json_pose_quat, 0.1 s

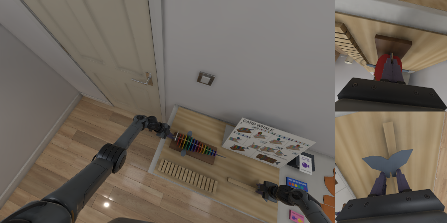R 170 -587 76, 0 0 -100, -97 23 0, 30. L 421 6 112, -16 -62 -77, 97 -25 0, 4. Base. Camera 218 8 1041, 39 5 -92, 13 -99 0
{"right": {"position": [0.170, -0.587, 0.076], "rotation": [0.001, -0.620, 0.785, -0.001], "gripper": 0.030}, "left": {"position": [0.421, 0.006, 0.112], "rotation": [0.207, 0.742, 0.578, -0.267], "gripper": 0.004}, "base": [0.000, 0.000, 0.000]}

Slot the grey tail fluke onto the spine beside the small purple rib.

{"right": {"position": [0.201, -0.546, 0.092], "rotation": [0.001, -0.618, 0.786, 0.000], "gripper": 0.000}, "left": {"position": [0.420, 0.006, 0.112], "rotation": [0.205, 0.744, 0.577, -0.268], "gripper": 0.000}}
